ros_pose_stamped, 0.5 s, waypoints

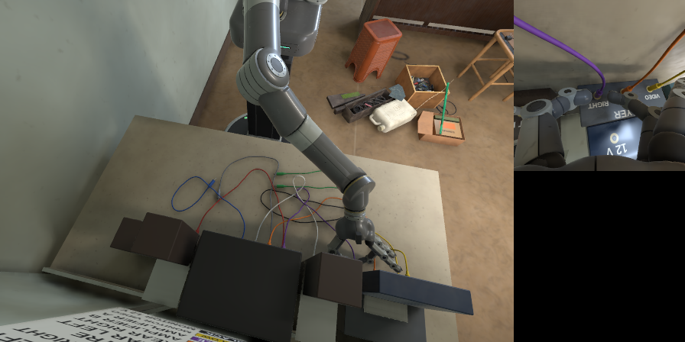R 743 451 35, 66 27 -70, -17 96 20, 23, tips 0 -24 158, 30 124 157, 0 22 160, -30 120 161. Base. Camera 876 158 863, -42 -10 -90, -22 98 0
pose: {position: {x: 0.7428, y: 0.4514, z: 0.0346}, orientation: {x: -0.044, y: 0.922, z: 0.127, w: 0.364}}
gripper: {position: 0.0234}
thumb: {thumb_x: 0.0000, thumb_y: -0.0242, thumb_z: 0.1575}
index: {index_x: 0.0303, index_y: 0.1243, index_z: 0.1574}
middle: {middle_x: 0.0000, middle_y: 0.0225, middle_z: 0.1603}
ring: {ring_x: -0.0303, ring_y: 0.1205, ring_z: 0.1608}
base: {forward: 0.0000, left: 0.0000, turn_left: 0.000}

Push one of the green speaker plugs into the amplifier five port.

pose: {position: {x: 0.6813, y: 0.3931, z: 0.0946}, orientation: {x: 0.023, y: 0.927, z: 0.097, w: 0.361}}
gripper: {position: 0.0218}
thumb: {thumb_x: 0.0000, thumb_y: -0.0241, thumb_z: 0.1577}
index: {index_x: 0.0303, index_y: 0.1245, index_z: 0.1575}
middle: {middle_x: 0.0000, middle_y: 0.0219, middle_z: 0.1603}
ring: {ring_x: -0.0303, ring_y: 0.1258, ring_z: 0.1562}
base: {forward: -0.0002, left: 0.0000, turn_left: 0.000}
